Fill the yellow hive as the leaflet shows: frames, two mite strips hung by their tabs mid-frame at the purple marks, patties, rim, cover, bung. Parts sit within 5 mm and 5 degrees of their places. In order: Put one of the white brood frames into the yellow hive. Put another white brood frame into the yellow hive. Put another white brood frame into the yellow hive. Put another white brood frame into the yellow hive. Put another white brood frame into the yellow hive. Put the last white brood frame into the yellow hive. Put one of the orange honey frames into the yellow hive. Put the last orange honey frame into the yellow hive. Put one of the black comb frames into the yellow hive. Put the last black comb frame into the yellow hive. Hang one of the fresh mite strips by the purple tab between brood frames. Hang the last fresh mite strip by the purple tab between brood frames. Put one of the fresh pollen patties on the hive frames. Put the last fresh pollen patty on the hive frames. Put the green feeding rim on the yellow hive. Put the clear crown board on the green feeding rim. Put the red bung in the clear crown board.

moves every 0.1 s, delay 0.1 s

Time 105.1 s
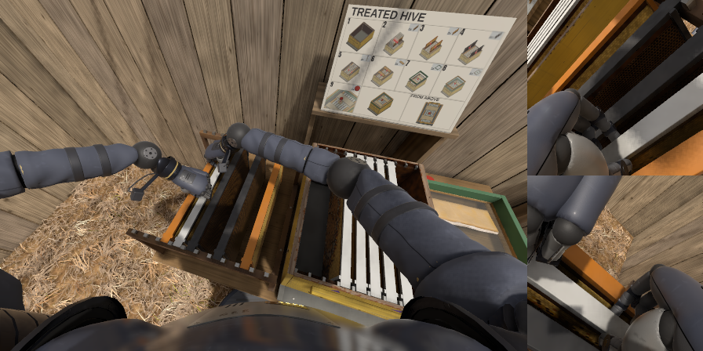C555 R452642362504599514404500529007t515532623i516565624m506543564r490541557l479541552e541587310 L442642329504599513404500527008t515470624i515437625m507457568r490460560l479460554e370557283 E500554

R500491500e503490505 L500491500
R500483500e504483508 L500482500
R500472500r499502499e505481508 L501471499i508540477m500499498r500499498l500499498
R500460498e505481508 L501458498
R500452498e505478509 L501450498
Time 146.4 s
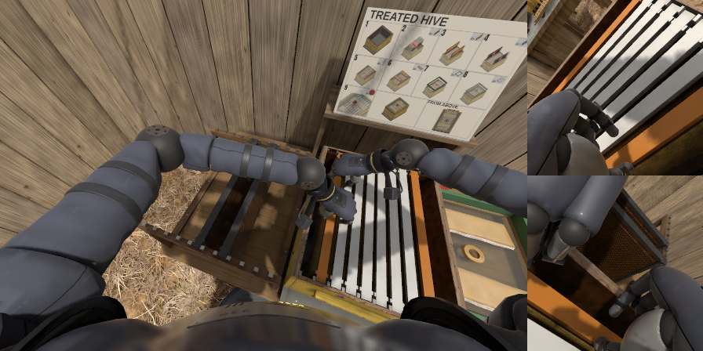C555 R555631338505599515406499535016t518525624i516566625m507545562r490543556l478541551e625565267 L543631306505599514406500534019t515475624i515426625m507455564r490458556l478458551e440570317 E500554

R454497512m500498508r500499506l501498505 L453498512t500499500m500501507r500501507l501502506e455494498
R451499512m500500506r500499505l500500504 L450500512m499500505l501502504e452497494
R451499512i499501500m499501504r500499504l500500503 L450501511499500501500m499499503r500501504l500500502e451497491
R451500512500500500500m499500502r500500502l500500502 L450501511l500500501e455494489
R452499512m500500502r500500502 L451501512m500500502r500500501
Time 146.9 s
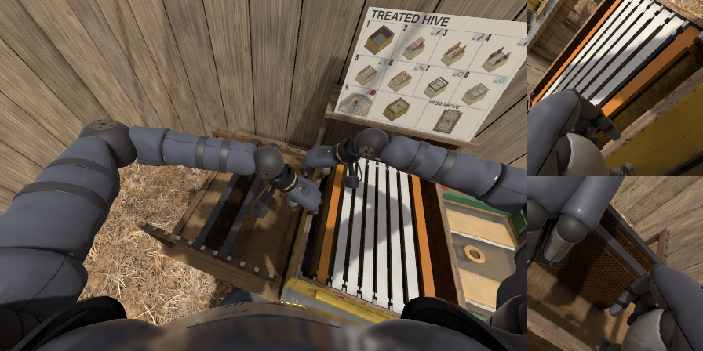C555 R532629344505599514406500535016t516525624i515568625m506543573r490540564l478540557e615571284 L519629311506599514406500534016t515475624i515431626m506457572r490460565l478460558e417566315 E500554

R451499512m500500501 L451501512r500500501
R451499512l501500501 L450501511l501500501
R451500512e462505529 L451501511
R453501511500499500500 L453501511
R461506510 L461507510l500501500
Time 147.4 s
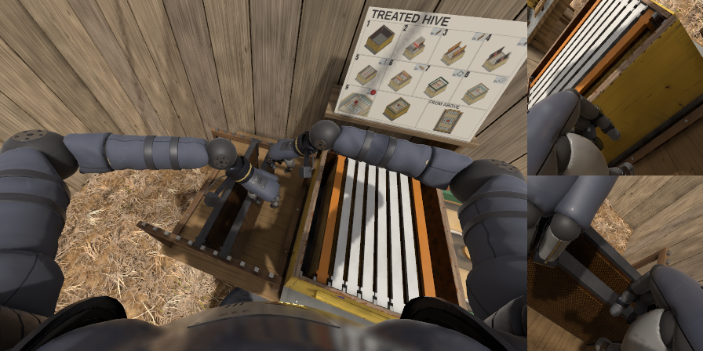C555 R505629350505599513406500535016t516525624i515569625m506543574r490540566l479540559e596575300 L493629317505599514406500534016t515475624i515431626m506457574r490460566l479460559e393564304 E500554

R473516507l500499501 L472516507e483503486
R485520503 L484521504
R495518501 L494518502
R499511500 L499511500
R500505500
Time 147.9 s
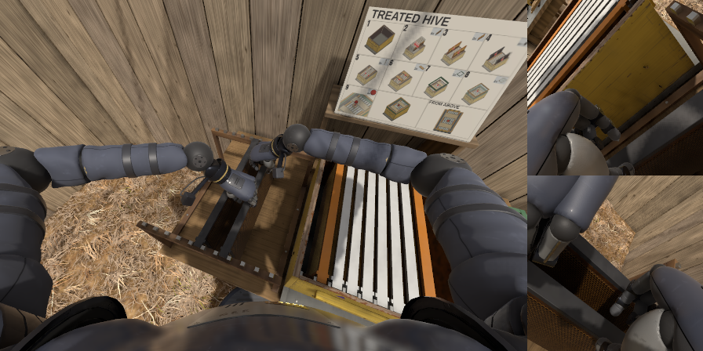C555 R492636354505599513406500534016t516525624i515569625m506543574r490540566l479539560e584580306 L479637321505599513406500534016t515475624i515431626m506457574r490460566l478461559e385567297 E500554

L500501499
hold
L501500500
R500502500 L501502501
R498508501 L500507502
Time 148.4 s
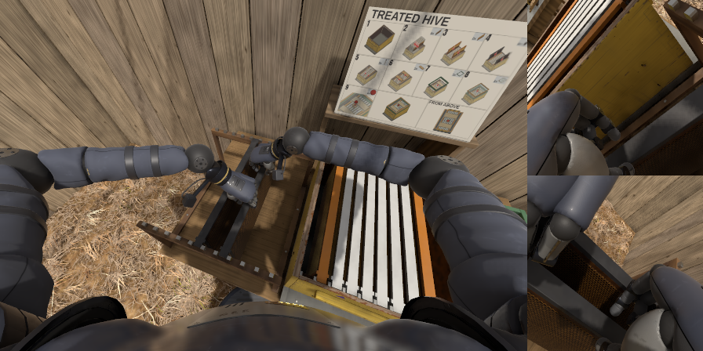C555 R492638354505599513406500534016t516525624i515569625m506543574r490540566l479539560e584581306 L479638321505599513406500534016t515475624i515431626m506457574r490460566l478461559e385567298 E500554

R497512501 L500511501
R498512501 L500512501
R499509500 L500509500
hold
L500500500
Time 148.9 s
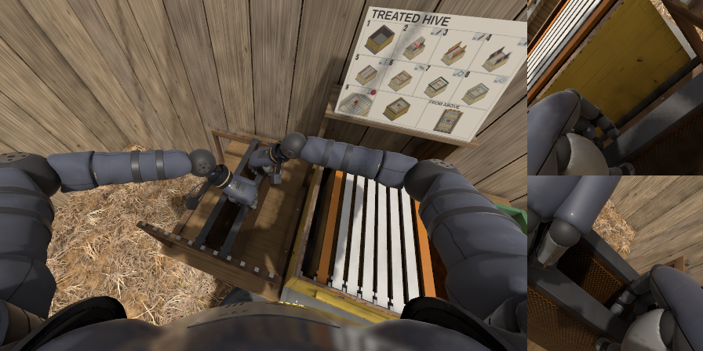C555 R491643354505599513406500534016t516525624i515569625m506543574r490540566l479539560e582583305 L479643321505599513406500534016t515475624i515431626m506457574r490460566l478461559e386570298 E500554

Rt499502500i500496500 Lt500496500i500506499
Rt499503500 Li500507500
Ri500495500 Lt500496500
Rt500503501i501500500 Lt500499500i500502500
Ri500501500 Lt501483495i503517494m500500498r500500498l501499499
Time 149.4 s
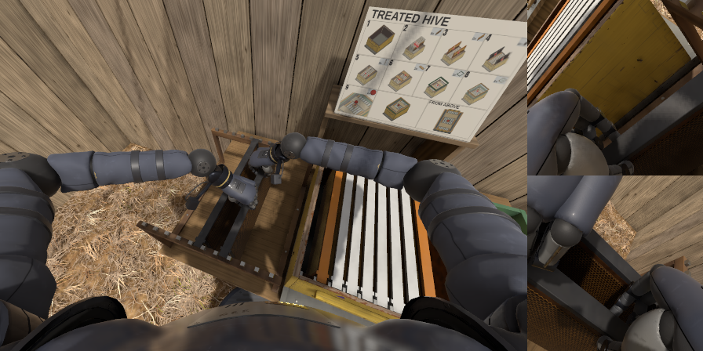C555 R491643354505599513406500534012t515528624i515566626m506543574r490540566l479539560e582583305 L479643321505599513406500534012t515473625i515435626m506457574r490460566l478461559e386570298 E500554

Rt500504500 Lt503467486i506532484m500500497r500500497l501499497
Rt501515495i502483495m500500499r500500499l500501499 Lt506457478i509541476m500500497r500500497
R500500500t503531487i505467486m500500497r500500497l501500497 Lm500500497r500500497l500500498
Rt505541478i508458477m500500497l501500497 Lt505457478i508541476m500500497r500500497l500500498
Rm500500497r500500497l501500497 Lm500500497r500500497l500500498
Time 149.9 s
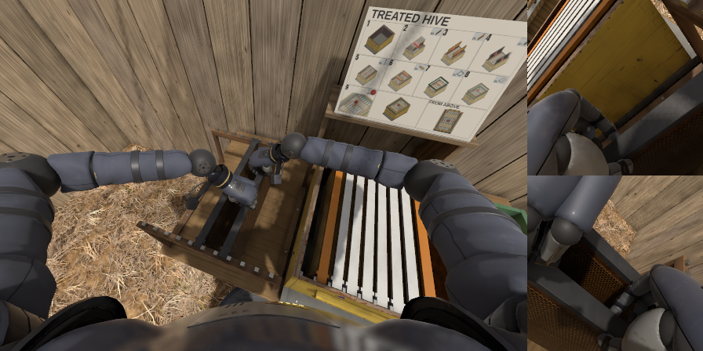C555 R491643354505599514406500534008t515531624i517564625m506543572r490540564l479539558e582583305 L479643321505599513406500534008t515470624i515437625m506457570r490460562l479460556e386570297 E500554

Rt505541478i507459476m500500497r500500497l501500497 Lm500500497r500500497l501499498
Rm500500497r500500497
Rm500500497r500500497l500500498 Lm500500497r500499497l500499498
R500499500
R500495500m500500497r500501498l500501498 L500495500t506458478m500500497l500499498
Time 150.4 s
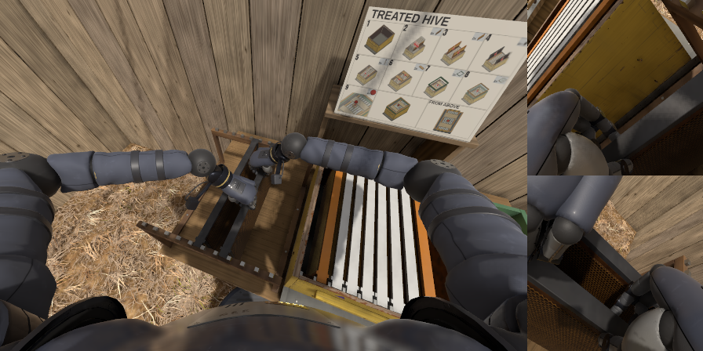C555 R491643354505599513406500534007t515532624i516565625m506544567r491540559l479539554e582583305 L479643321505599513406500534008t515470624i516437625m506457566r490459558l479459553e386570297 E500554

R500489500 L500490500
R500481500m500500497r499501498 L501482500m500499498r500499499
R500475500m500501498l500501499 L501475499
R499465499 L500464499e496481501
R499455500m500501499r500501499l500501499 L500455500m500499500r499498499e495476501
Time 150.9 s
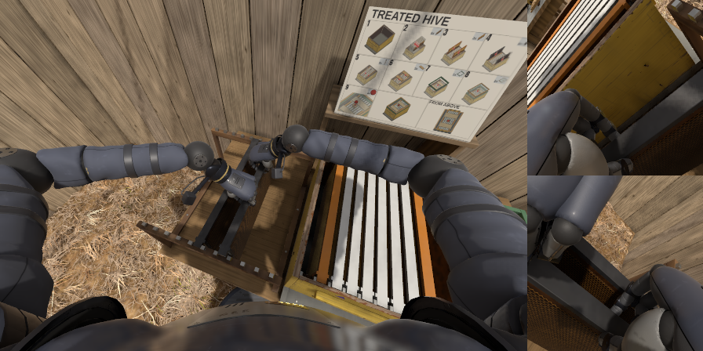C555 R491634354505599513406500534007t515532624i516565625m506544564r490541557l479541552e583580306 L479635321505599513406500534008t515470624i516437625m506456563r490458556l478458551e385567297 E500554

R500449499e504473507 L500449500e495476501
R500446499e503471507 L500446499e494475500
R500444499r500502499e501472507 L500445499e497474499
R500444499e500473506 L500445500499500500500e498475500
R500444500e499472506 L500444500e499476501
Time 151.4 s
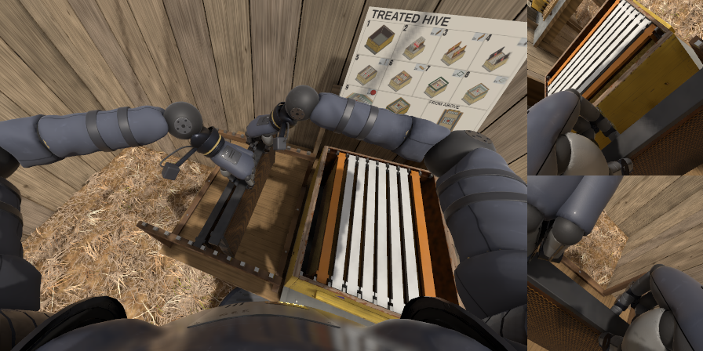C555 R491607354505599514406500534008t515532624i516565625m506545563r490543556l478541551e585567309 L479607321505599513406500534009t516470624i516437625m506455563r490457556l478458551e382554297 E500554

R500444500e497472505 L500444500e502476500
R500447499e496473504 L501447500e502476500
R502451499e497476503 L503451499
R509461497e504481499 L510461497
R519472495e513487495 L519472496
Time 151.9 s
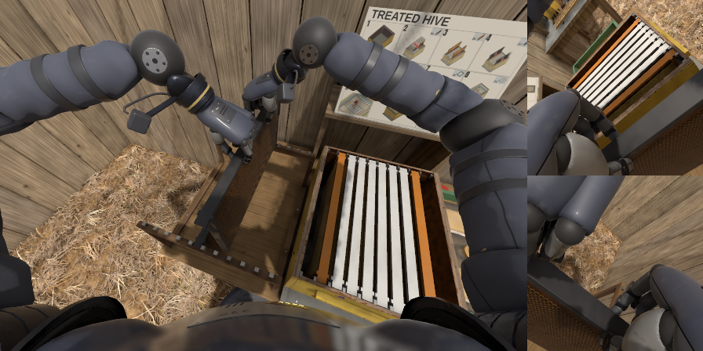C555 R492579354505599514406500534008t515532624i515565625m506545563r490543556l478541551e584553312 L480579321505599513406500534009t516470624i516437625m506455563r490457556l478458551e383542297 E500554

R532484492e524495487 L531485493
R542494490e534501481 L542494491
R549499488e540503475 L550499489
R553500487 L553499488
R553501487 L554500487
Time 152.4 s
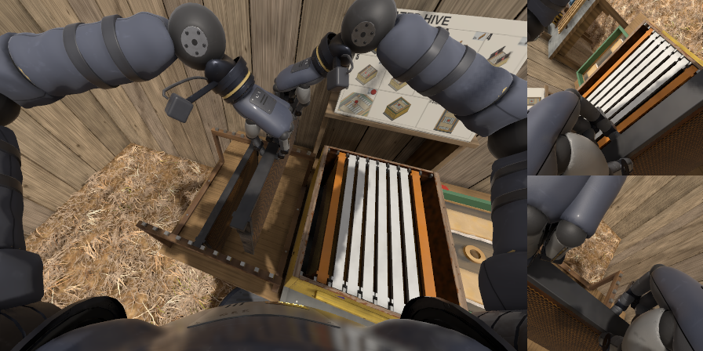C555 R512574349505599514406500534008t515532624i515565625m506545563r490543556l478541551e598550304 L500574316505599512406500534009t516470624i516437625m506455563r490457556l478458551e397534306 E500554

R553501487 L553501487e549489517
R552500487t507539479i509458476 L552501487e549488513
R550500487 L550500488e547489509
R543500489 L543500489
R534500491 L534500492
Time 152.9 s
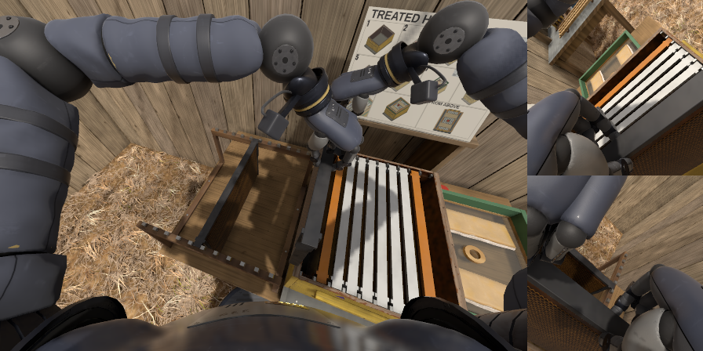C555 R540575343504599514406500534008t515532624i515565625m506545563r490543556l478541551e617553285 L528575310504599512406500534009t516470624i516437625m506455563r490457556l478458551e422529314 E500554

R522500494 L522500495
R512500496 L513499497
R505499498 L505499498
hold
hold
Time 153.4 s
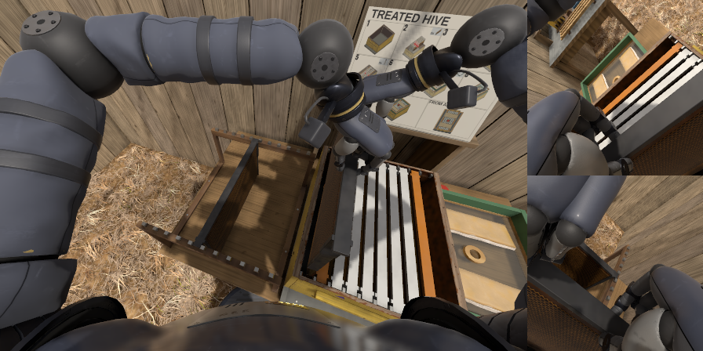C555 R549575341505599514406500534008t515532624i515565625m506545563r490543556l478541551e623554276 L537575308505599513406500534009t516470624i516437625m506455563r490457556l478458551e434528315 E500554

L500498500
hold
R499499499 L500499500
R498503499 L498503500
R497508500 L497508500
R497516500 L498516500
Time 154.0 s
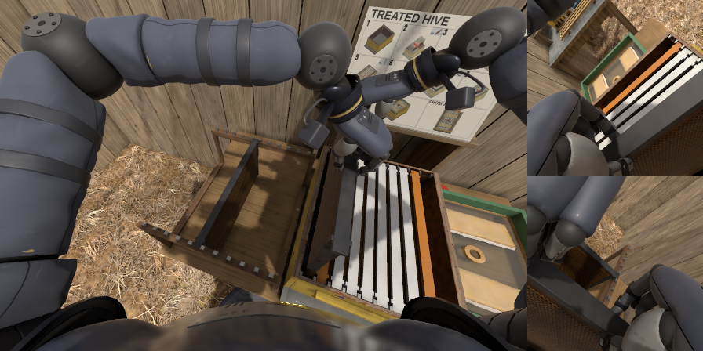C555 R549576341505599513406500534008t515532624i515565625m506545563r490543556l478541551e623554276 L537576308505599513406500534009t516470624i516437625m506455563r490457556l478458551e434528316 E500554

R499523500 L499524500e500507502
R500531499500501500500 L499531500
R500537499 L500536500
R500543499 L500542499
R500547499 L500547499e506519503
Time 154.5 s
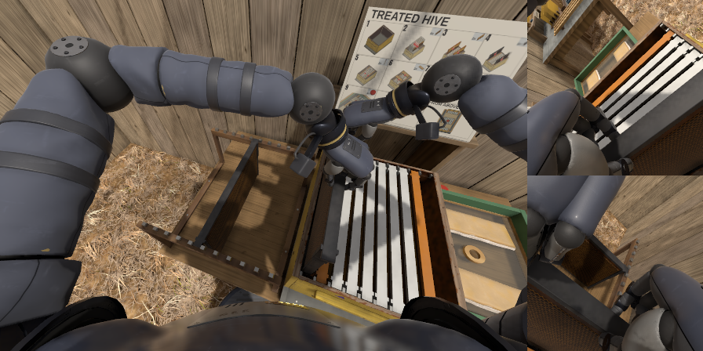C555 R549592341505599513406500534008t515532624i515565625m506545563r490543556l478541551e624558274 L537593308505599513406500534009t516470624i516437625m506455563r490457556l478458551e434534317 E500554

R500550499e501512494 L500550499
R501551499e500510496 L501550499
R501549499 L501548499
R500547499 L500546499
R499539500 L500539499
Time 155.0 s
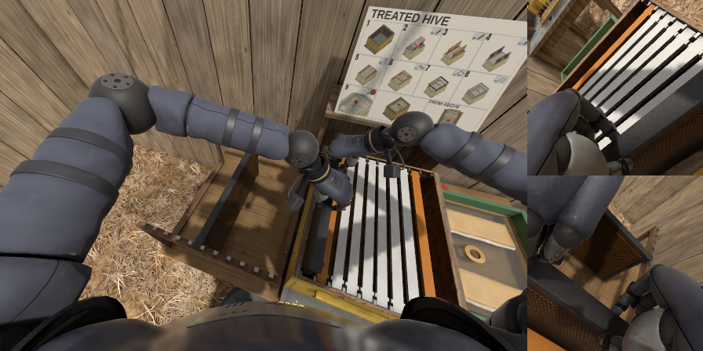C555 R549619341505599513406500534008t515532624i515565625m506545563r490543556l478541551e624565271 L537619308505599512406500534009t516470624i516437625m506455563r490457556l478458551e437547319 E500554

R500531500 L500531500
R500520499 L500520500
R500512499 L499512499
R500505499
hold
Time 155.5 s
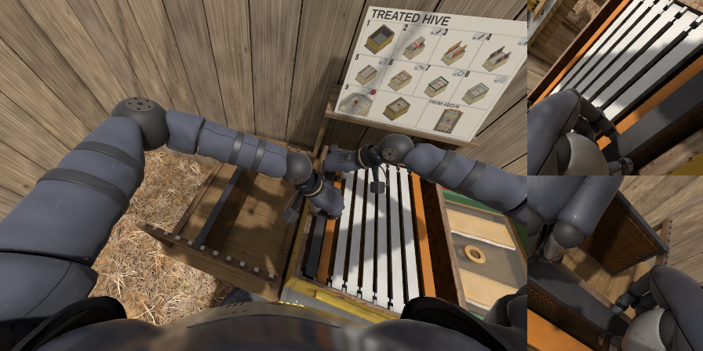C555 R549632341505599513406500534008t515532624i515565625m506545563r490543556l478541551e623570271 L537633308505599513406500534009t516470624i516437625m506455563r490457556l478458551e439557318 E500554

L500498499
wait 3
R499498500
R498498500
hold
Lt505459479i509542475
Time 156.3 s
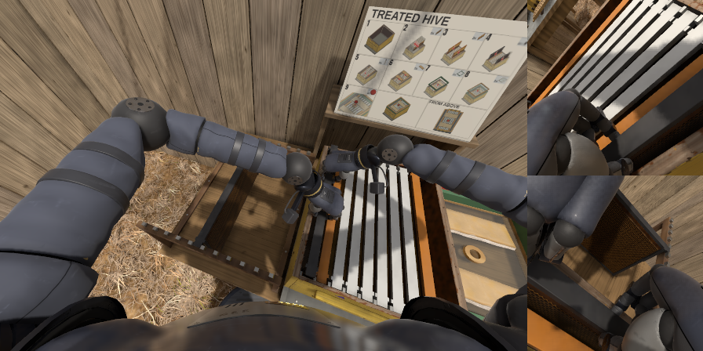C555 R549632341505599513406500534008t515532624i515565625m506545563r490543556l478541551e623570271 L537632308505599513406500534009t516470624i516437625m506455563r490457556l478458551e439557318 E500554

hold
hold
R500501499 L499501499
R500503499 L499503499501500500500
R500504499500501500500 L499504499
R500503499 L500504500500501500500
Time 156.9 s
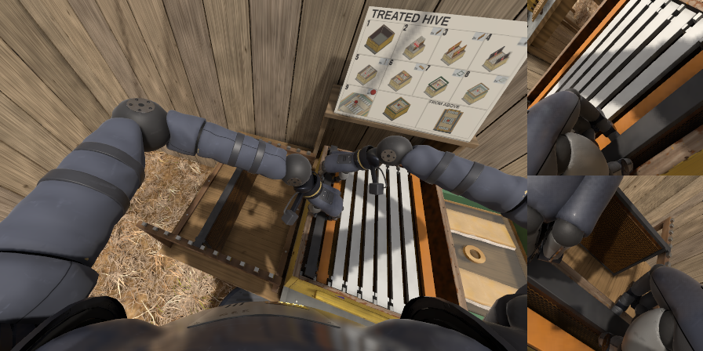C555 R549633341505599514406500534008t515532624i515565625m506545563r490543556l478541551e622571271 L537634308505599513406500534009t516470624i515437625m506455563r490457556l478458551e439557318 E500554

L500502500500501500500
R500500499
L500501500
hold
R500500500t505531486i506466484 L500502500t503468486i507534483
Rt502511497i502488497 Lt501488497i502512496
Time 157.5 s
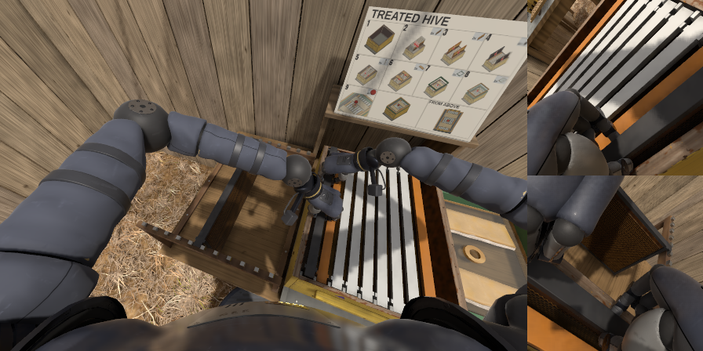C555 R549634341505599514406500535008t515532624i515565625m506545563r490543556l478541551e622571271 L537634308505599513406500535009t516470624i515437625m506455563r490457556l478458551e439558318 E500554

Rt500499500i500501500 Lt500501500i500499500
Rt500498500i499502500 Lt500502500i500498500
Rt500498500i499504500 Lt500503500i500498500
Rt500498499 Lt500504500i500497500
Ri500504500 Lt500505500i500498500
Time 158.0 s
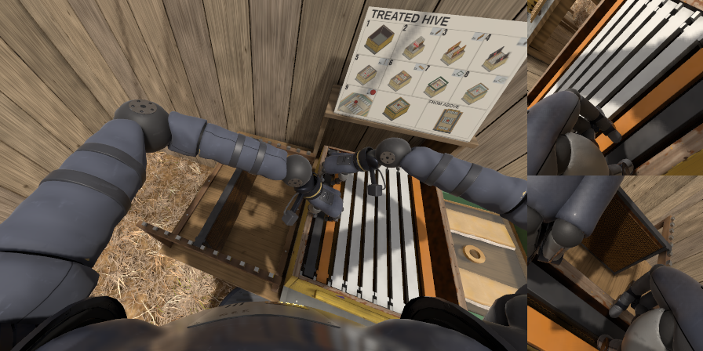C555 R549634341505599514406500535011t515529624i515566625m506545563r490543556l478541551e622571271 L537634308505599513406500535012t515471624i515434625m506455563r490457556l478458551e439558319 E500554

Ri500504500
Ri500504500 Lt500505501
Ri499504500 Lt501505501
Ri499504501
Lt501505501
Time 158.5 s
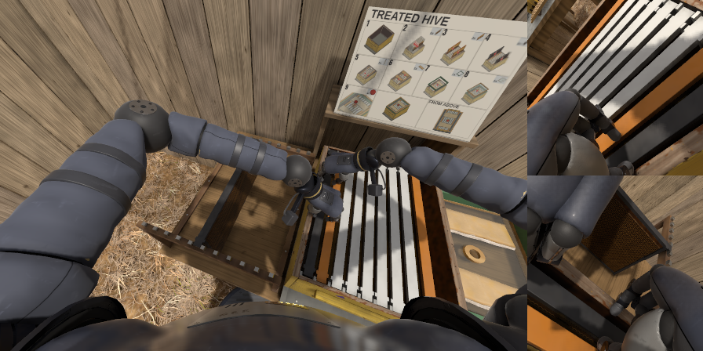C555 R549634341505599514406500535015t515527623i515570625m506545563r490543556l478541551e622571271 L537634308505599513406500535015t515474623i515432625m506455563r490457556l478458551e439558319 E500554

Ri500500501 Lt501505500
R500499500 L498501500
R499495500 L497496501
R496489501m500500501 L495490502t501502500e494489501
R486486504t500498501i500497500m500499505r500499502l501498503 L486486504t500499501m500501503r500502502l500501502
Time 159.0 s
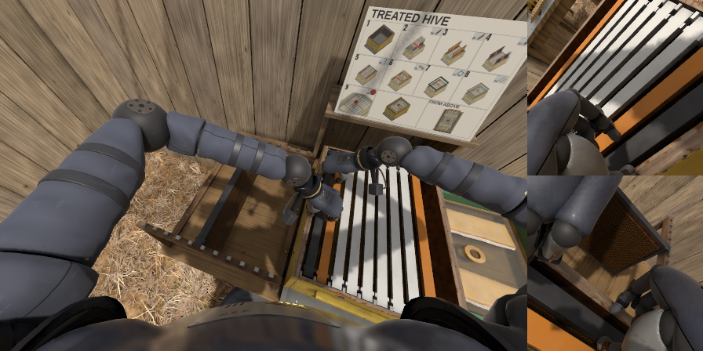C555 R549633341505599513406500535016t515527623i515571626m506545563r490543556l478541551e623571271 L537633308505599513406500535020t516479623i515432625m506455563r490457556l478458551e439558318 E500554

R474487506m500498507r500498506l500498505 L474488506t499497501m500502507r500501504l501502503
R462492510m500498505r500498504e483505527 L461493509m500502508r501503504l501502505
R453497513m500498504r500499506 L452498512t499497500m500500505r500501505l500501503
R449500514m500500502r500499505l501500502 L449500514m500499504r500500504
R448501513m500500502 L449500513m500500502r500500504l500500502e450499487
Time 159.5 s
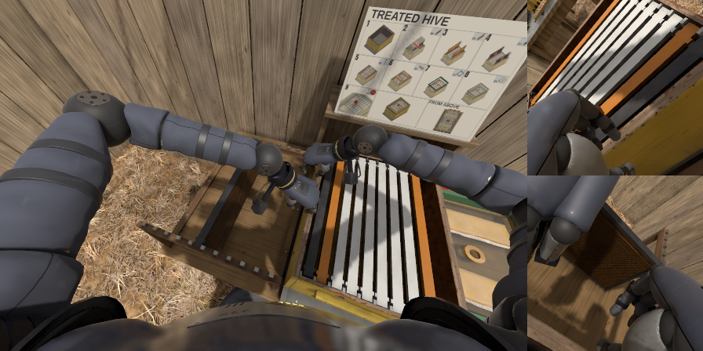C555 R531629345505599513406500535015t514525624i515569626m506542570r490541563l478539556e615573282 L518629313505599514406500535016t515475624i515432625m507457571r490460562l478460556e423553317 E500554

R449499513m500501502r500500502l500500502 L449500513m500500502r500500502e452498484
R449499513l500500502 L448500513499499501500m500500502r500500502
R449500513m500501502 L448501513l500500502
R448499514501499500500 L448500513
R449499514l500500501 L448500513500500500500r500500501l501500501e462502474
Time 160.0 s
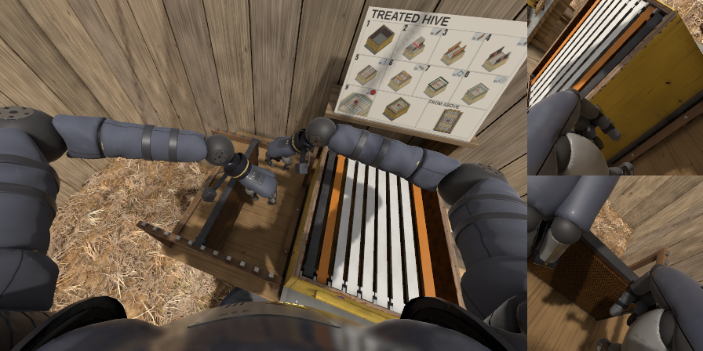C555 R503629353505599513406500535016t514525624i515568626m507543573r490540566l479539559e595579299 L491629320505599513406500534015t515475624i515432625m507457574r490459565l478461559e397554308 E500554

R449500513m500501501 L449500513l501500501e465501473
R450500512 L450501513e469502473
R453502512 L453504512e474503475
R464510510 L463512509
R476519506 L476519506
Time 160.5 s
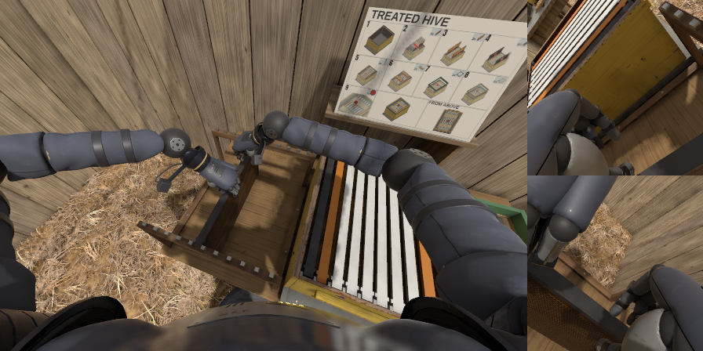C555 R477630360505599513406500534016t514525624i515568626m507544574r490540566l478539560e571581311 L464630326506599513406501534015t515475624i515432625m507457574r490460566l479461560e378556293 E500554

R489520503 L489519504
R497516501 L496515502
R500508500 L500509500
R500503499
R500500500
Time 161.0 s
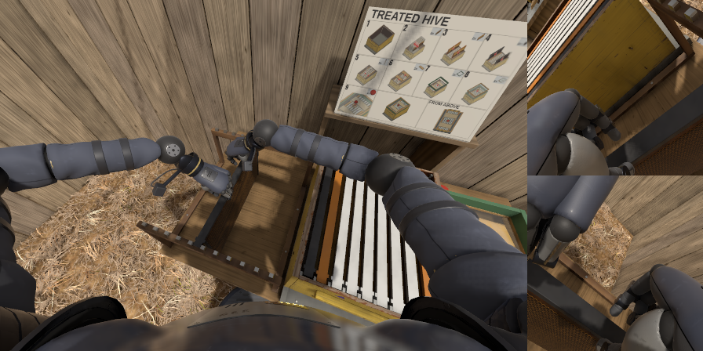C555 R472637361505599514406500534016t514525624i515568626m507544574r490540566l478539560e563585311 L459638328505599513406500534015t515475624i515432625m507457574r490460566l479461560e376560290 E500554

hold
hold
hold
R499505500e499499501 L500504501
R498511501 L500508502
R498513501 L500511502
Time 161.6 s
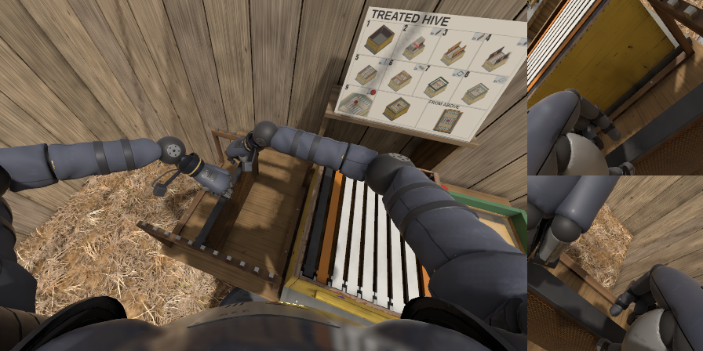C555 R472639361505599514406500534016t514525624i515568626m507544574r490540566l478539560e563584311 L459639328505599513406500534015t515475624i515432625m507457574r490460566l479461560e376560291 E500554

R499513501 L501511501
R500507500 L501507500
R500502500
hold
hold
Rt501504500i501494500 Lt500496500i500504500
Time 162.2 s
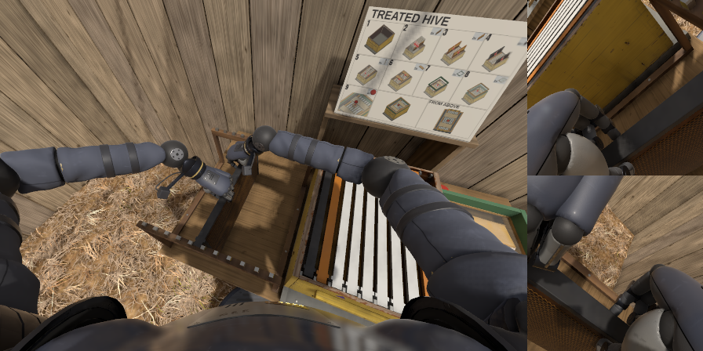C555 R471643361505599514406500534016t514525624i515568626m507544574r490540566l478539560e561586310 L460643328505599513406500534015t515475624i515432625m507457574r490460566l479461560e377563291 E500554

Rt501505500i501493500 Lt500495500i500505500
Ri500493499 Li500505500
Rt500501500i500496499 Lt500493498i501508498
Rt501516495i503480493m500500499r500500499l501500499 Lt502477492i504524491m500500497r500500497l500500498
Rt504533487i507466484m500500497r500500497l501500497 Lt504462482i507537480
Rt506543478i510457474 Lt505458478i508541476m500500497r500500497l501500497
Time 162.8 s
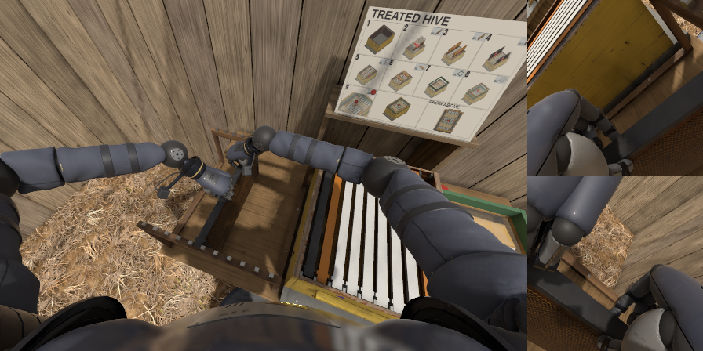C555 R471643361505599514406500534009t515529624i515563626m507544573r490540565l479539559e561586310 L460643328505599513406500534009t515470624i515436625m507457573r490459565l479461559e377563291 E500554

Rm500500497r500500497l501500497 Lt505458478i508541476m500500497r500500497
Ri509457474m500500497r500500497 Li508541476m500500497r500500497l501499498
Rm500500497l500500498 Lm500500497r500500497l500500498
Rm500500497r500500497l500500498 Lm500500497r500500497l500500498
R500499499 L500499499
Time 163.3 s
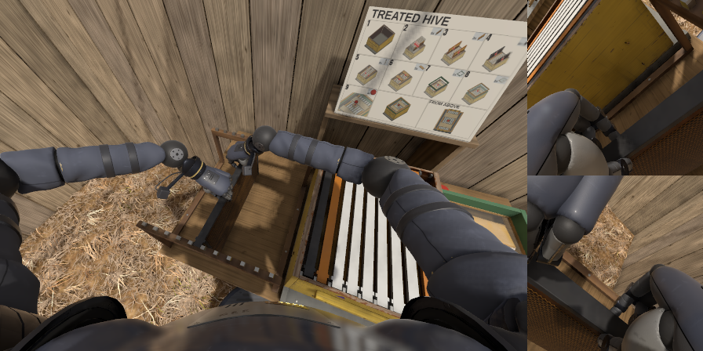C555 R471643361505599514406500534008t515531624i516563625m507544568r491540561l479539555e562586310 L459643328505599513406500534008t515469624i516436625m507456568r490460560l479460555e377563291 E500554

R500495499i509456474m500500497r500501497l500501498 L500495499m500500497r500499497l500499498
R500490499 L500490499
R500483500t505540479m500500497r499501498l500501498 L501484500e498489500
R500477500 L501478500m500499498r499499499l500499498
R500468500 L500468500
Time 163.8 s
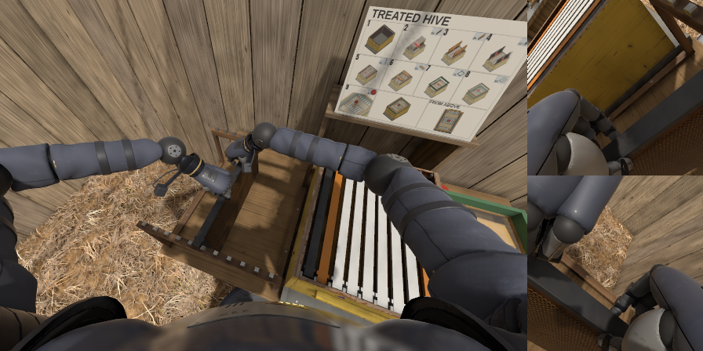C555 R471638361505599514406500534008t515531624i515564626m507544564r490541557l479541552e562585310 L460638328505599513406500534008t515469624i516436625m507456564r490459557l479459552e377561291 E500554

R500461499m500501499r500501499l500501499 L500461500
R500453499 L500454500r500499499
R500450499e503474508 L500450499e495477496
R500448499e501473508 L500448499e497476495
R500447499e500473507 L501448500e497478496
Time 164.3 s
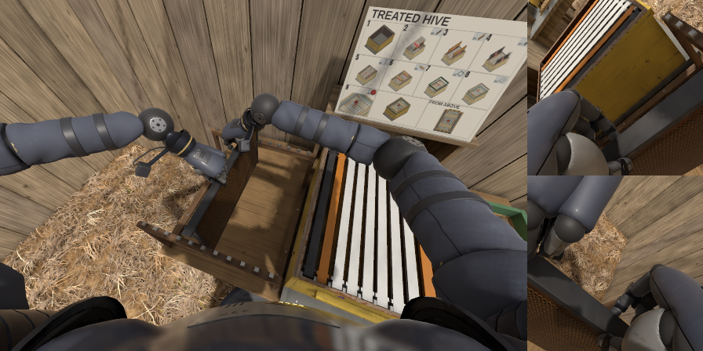C555 R471616361505599514406500534008t515531624i515564626m507545563r490542556l478542551e564575314 L459616328505599513406500534008t515469624i515436625m507455563r490458556l478458551e374552288 E500554

R500447499e499473507 L501448500e498480497
R500448499e497472506 L500447500e499480496
R500449499e496473505 L500449500e501481498
R500451499e495474504 L500451500
R499459499e495476503 L500459500
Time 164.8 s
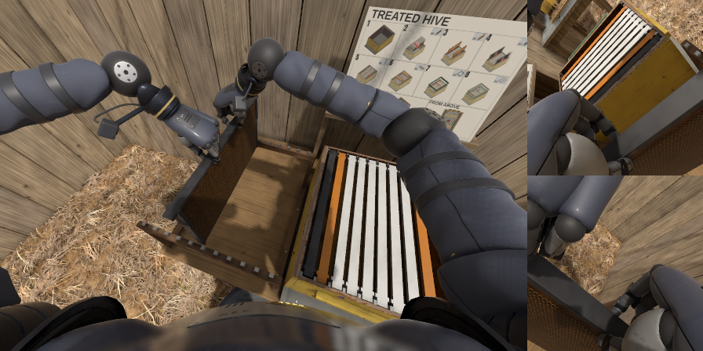C555 R472588361505599514406500534008t515531624i515564626m507545563r490542556l478542551e564561317 L459588328505599513406500534008t515469624i515436625m507455563r490457556l478458551e373541286 E500554

R500468499 L501467500
R500477499 L501478500
R500485500 L500486501
R500493500 L500493501
hold
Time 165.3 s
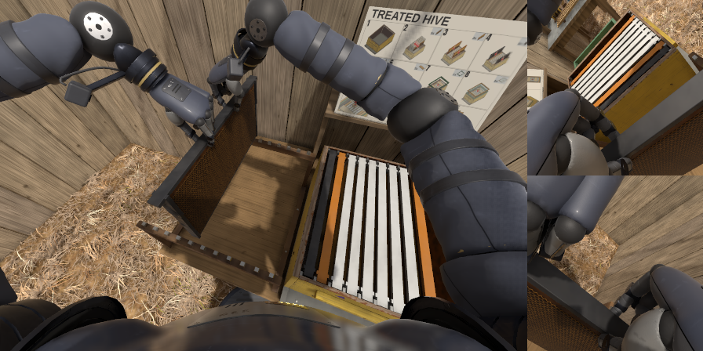C555 R471575361505599514406500534008t515531624i515564626m507545563r490542556l478542551e562552318 L459575328505599513406500534008t515469624i516436625m507455563r490457556l478458551e374535286 E500554

hold
hold
B500500498
B500500489
B500500476
R502499499 L502499500 B500500463
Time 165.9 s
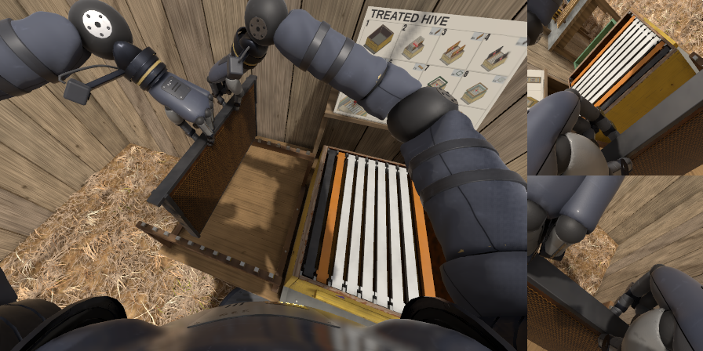C555 R471575361505599514406500534008t515531624i515564626m507545563r490542556l478542551e562552318 L459575328505599513406500534008t515469624i516436625m507455563r490457556l478458551e374535286 E500554

B500500452
L503499500 B500500442
R502498499 B500500434
B500500428
B500500424
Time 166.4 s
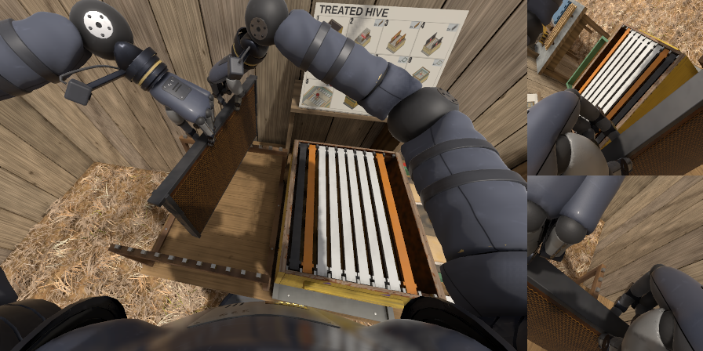C555 R472575361505599514406500534008t515531624i515564626m507545563r490542556l478542551e562552318 L460575328505599513406500534008t515469624i516436625m507455563r490457556l478458551e374535286 E500554

B500500423
L502498499 B500500423
L501498499 B500500426
B500500430
B500500438
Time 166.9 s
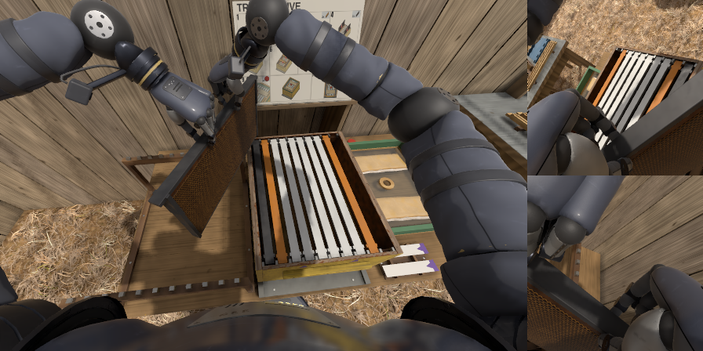C555 R472575361505599514406500534008t515531624i515564625m507545563r490542556l478542551e562552318 L460575328505599513406500534008t515469624i516436625m507455563r490457556l478458551e374535286 E500554

B500500446
L499499499 B500500456
B500500468
R498499498 B500500481
L498499499 B500500492
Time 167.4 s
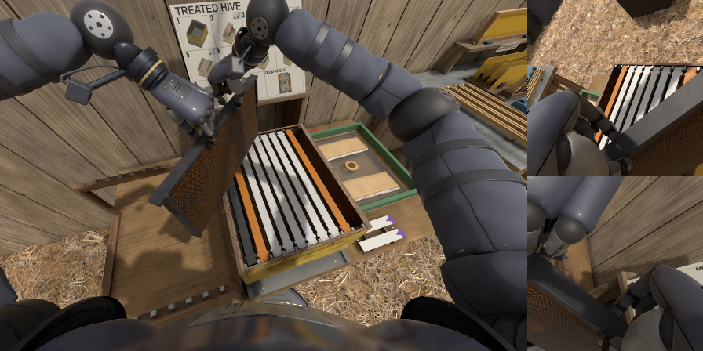C555 R472575361505599514406500534008t515531624i515564626m507545563r490542556l478542551e562552318 L460575328505599513406500534008t515469624i516436625m507455563r490457556l478458551e374535286 E500554

R497499498
hold
hold
hold
R501499499
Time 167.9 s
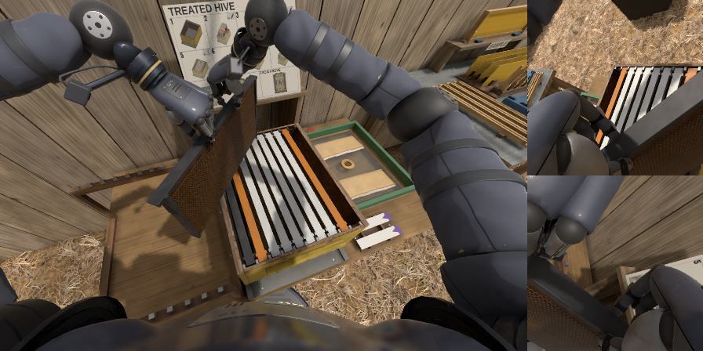C555 R471575361505599514406500534008t515531624i515564625m507545563r490542556l478542551e562552318 L459575328505599513406500534008t515469624i516436625m507455563r490457556l478458551e374535286 E500554

R504499500500499500500 L505499500500499500500
R508499501500498500500 L510499500500498500500
R515498503500496500500 L521499501500496500500
R523498505500493500500 L531498503500493500500
R531499507500491500500 L542498505500491500500e522488520
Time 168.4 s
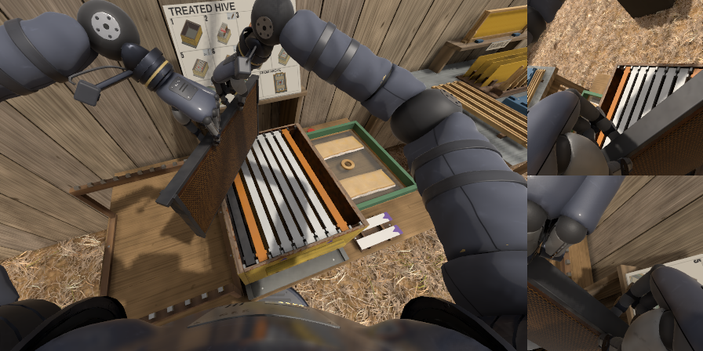C555 R475575362504599514405500531008t515531624i515564625m507545563r490542556l478542551e564553318 L464575329505599513405501531008t515469624i516436625m507455563r490457556l478458551e376534288 E500554

R537499508500489500500 L549499506501490500500e529483523
R541499508500488499500 L554499506501488500500e535480524
R542498508500488500500 L557498507501487500500e540480524
R543499508499488500500 L557498507501487500500e545480523
R542499508499487499500 L557498508500488499500e547479519
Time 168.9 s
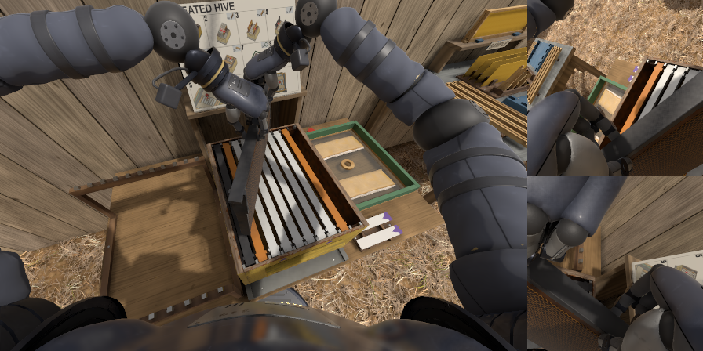C555 R494575367501599515401500512008t515531624i515564625m507545563r490542556l478542551e576556315 L490575332501599514401500512008t516469624i516436625m507455563r490457556l478458551e393526301 E500554

R542499508500487499500 L557499509500488499500e552479516
R542499507500488499500 L557499509501487500500e555480512
R543498506500488500500 L556498509501487500500e557482509
R542498506500487500500 L556498509501488499500e558485505
R541498506500488499500 L554498510501488499500e558488501
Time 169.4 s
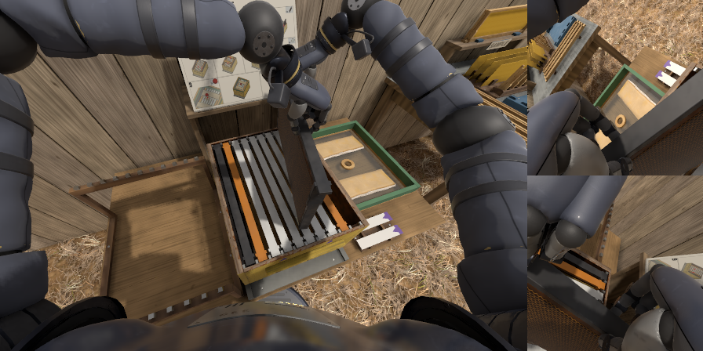C555 R517575371498599515401500489008t515531624i515564626m507545563r490542556l478542551e584556312 L521575337498599513401500488008t516469624i516436625m507455563r490457556l478458551e421515309 E500554

R538499505500489499500 L551499510501488500500e556493499
R532498504500490499500 L543498508501490500500e547500499
R526499503500492499500 L533499506501492500500e534508501
R517499502500495499500 L521499505501494500500e521511502
R509498501500497499500 L512499503e512509502
